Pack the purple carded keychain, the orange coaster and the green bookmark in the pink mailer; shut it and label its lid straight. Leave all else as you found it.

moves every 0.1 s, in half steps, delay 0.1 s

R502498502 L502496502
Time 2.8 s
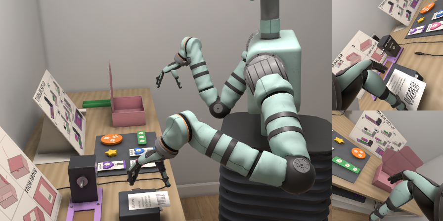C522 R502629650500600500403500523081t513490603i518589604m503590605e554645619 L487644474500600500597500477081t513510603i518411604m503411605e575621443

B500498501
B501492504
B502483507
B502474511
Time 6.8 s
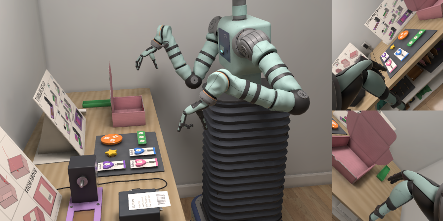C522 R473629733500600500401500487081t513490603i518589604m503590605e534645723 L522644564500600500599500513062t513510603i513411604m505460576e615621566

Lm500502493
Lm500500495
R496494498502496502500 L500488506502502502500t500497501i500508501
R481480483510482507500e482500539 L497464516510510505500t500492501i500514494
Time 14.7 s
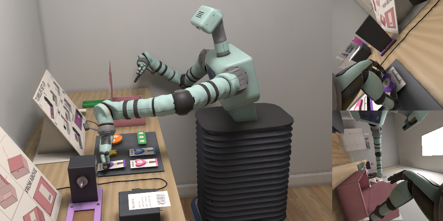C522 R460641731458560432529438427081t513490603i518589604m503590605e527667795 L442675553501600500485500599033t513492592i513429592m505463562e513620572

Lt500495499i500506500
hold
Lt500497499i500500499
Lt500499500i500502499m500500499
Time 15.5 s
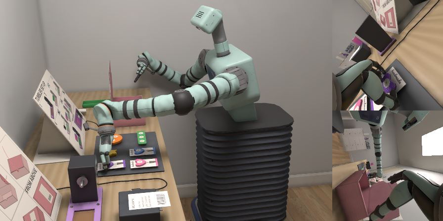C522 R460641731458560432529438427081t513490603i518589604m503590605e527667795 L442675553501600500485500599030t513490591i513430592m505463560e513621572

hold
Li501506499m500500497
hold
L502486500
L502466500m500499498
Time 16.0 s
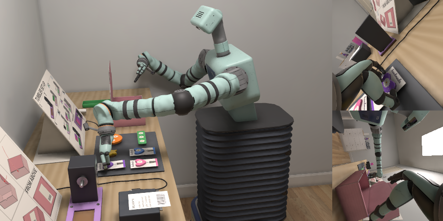C522 R460641731458560432529438427081t513490603i518589604m503590605e527667795 L442675553501600500485500599030t514489591i513430592m505463556e513621572

L504444502
L504424506
L507414518
L512412537
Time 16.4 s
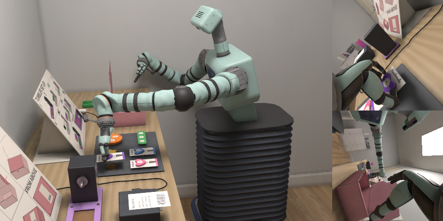C522 R460641731458560432529438427081t513490603i518589604m503590605e527667795 L442664553500600500485500599030t514489591i513430592m505462554e514615571

L515430547500510498500
L513456547500524498500t500497499i500505499
L513476547500534500500t500497500i500503500
L515488551502534500500t500499501i500502501m500501508
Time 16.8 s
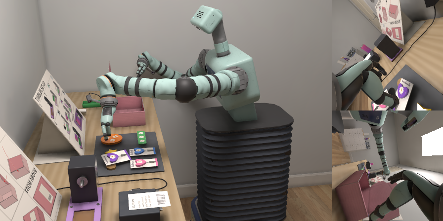C522 R460641731458560432529438427081t513490603i518589604m503590605e527667795 L444650562501600499494501600024t513486590i514436591m505462554e517608569

L512494531502520498500t500498501i500502501
Lt501498500
R502498500 L502498502t500499499i500502499
L502498500500500500500i500501500m500500501
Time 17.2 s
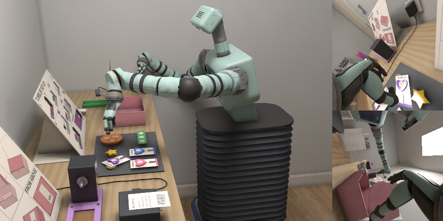C522 R460641731458560432529438427081t513490603i518589604m503590605e527667795 L446648569501600500510500600020t513484591i514438592m505463561e519607567

Lt500499500i500502500
Lt501497500i501504499m500500498
Lt500502500i499497500m500500501
L502500498500514500500t499508500i499490500m500500501
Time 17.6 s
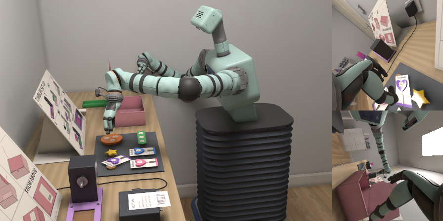C522 R460641731458560432529438427081t513490603i518589604m503590605e527667795 L446648569501600500510500599017t514482590i514442591m505463561e519607567

L504502496498532500500t499510502i499488502
L504504494498546498500
L504506492498554498500
L504508492498558498500
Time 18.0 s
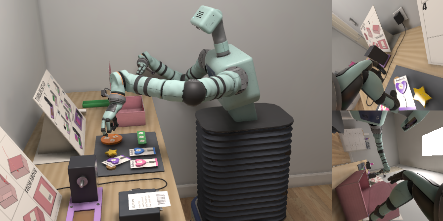C522 R460641731458560432529438427081t513490603i518589604m503590605e527667795 L446649568502600498536501593032t513491592i513430593m505463563e523609564

L504506492500558498500
L504506492500558500500
L504506492498560500500
L504506492498560498500
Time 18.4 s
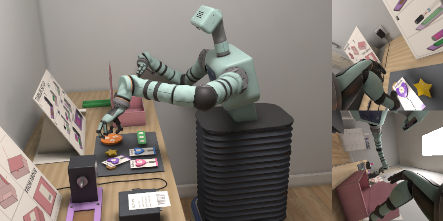C522 R460641731458560432529438427081t513490603i518589604m503590605e527667795 L446652566502600496573502569033t513492592i513429593m505463563e532612558

L504508492500560498500
L504508492500558500500
L504506492500558500500
L504506492500558498500
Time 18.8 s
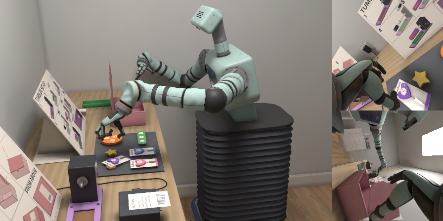C522 R460641731458560432529438427081t513490603i518589604m503590605e527667795 L447654564501600494595501530033t513492592i513429593m505463563e540613554

L506508492498560498500
L504508492498560498500
L504506492498558498500
L504506492498558498500
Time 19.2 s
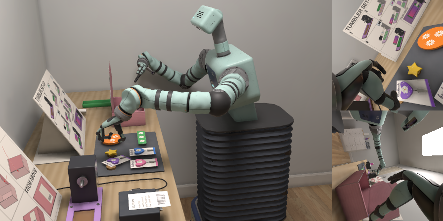C522 R460641731458560432529438427081t513490603i518589604m503590605e527667795 L447656563499600492599500485033t513492592i513429593m505463563e543615552

L504506492498558498500
L504506494498554500500
L504506496498548500500
L504502496498538498500
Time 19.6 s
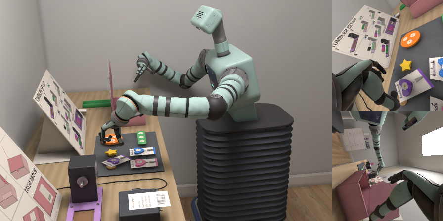C522 R460641731458560432529438427081t513490603i518589604m503590605e527667795 L447658561496600492584499446033t513492592i513429593m505463563e540619553

L502500496498528498500
L502500498500516500500
L502498500500506500500
hold
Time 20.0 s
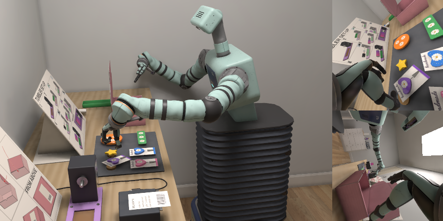C522 R460641731458560432529438427081t513490603i518589604m503590605e527667795 L447659560496600492573498432033t513492592i513429593m505463563e536622555

hold
L504526504498500498500
L504554504496500496500
L504560502
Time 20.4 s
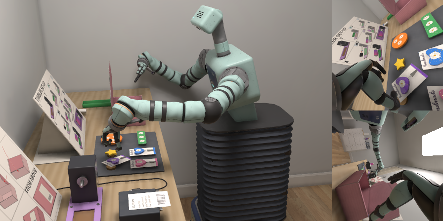C522 R460641731458560432529438427081t513490603i518589604m503590605e527667795 L447663560497600491573496432033t513492592i513429593m505463563e536623555

L504550502
L504536502
L502524502
L502512502e492500502
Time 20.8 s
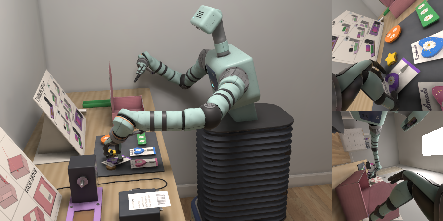C522 R460641731458560432529438427081t513490603i518589604m503590605e527667795 L448674560498600491573495432033t513492592i513429593m505463563e536628556

Le494496502
hold
hold
Lt500497498i500503498
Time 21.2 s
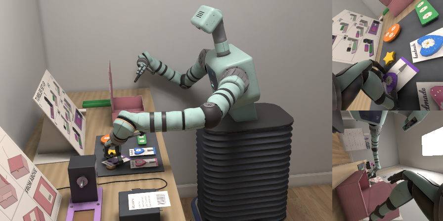C522 R460641731458560432529438427081t513490603i518589604m503590605e527667795 L448675561498600490573495432033t513492592i513429593m505463563e536628556

L502496500t500495498i500508498
Li500505499
Li500501500
Lt500497499i500502499m500500499
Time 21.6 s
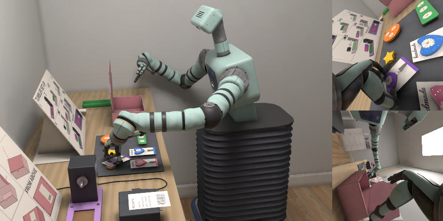C522 R460641731458560432529438427081t513490603i518589604m503590605e527667795 L448675560498600490573495432028t513488591i513433592m505463563e536628556

Lt500496500i500504499m500500497
Li501505499
Lm500500497
Lm500500497
